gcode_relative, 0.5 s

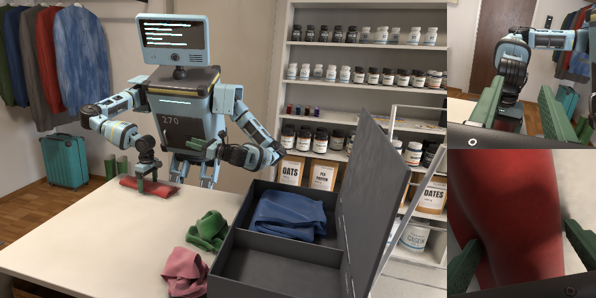R 391 -27 818, 0 0 -100, 100 -10 0, 95. L 387 192 1063, -3 -99 14, -100 4 1, 40. Base. Camera 1453 667 1467, -90 -28 -35, -31 95 4

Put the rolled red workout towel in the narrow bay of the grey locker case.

T1 G91 G1 X0.0 Y0.3 Z0.8 A0.0 B-0.3 C-0.1 S83.1
